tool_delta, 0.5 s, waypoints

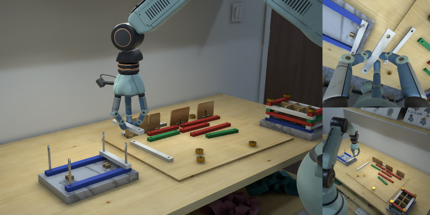R -86 383 1137, 1 100 0, 76 -1 65, 18, tips 0 -21 147, 12 9 145, -12 9 145. Base. Camera 514, 0 28 96, 100 -1 0

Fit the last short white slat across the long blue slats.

R498295487501500499485t500507497i498496498m502496499
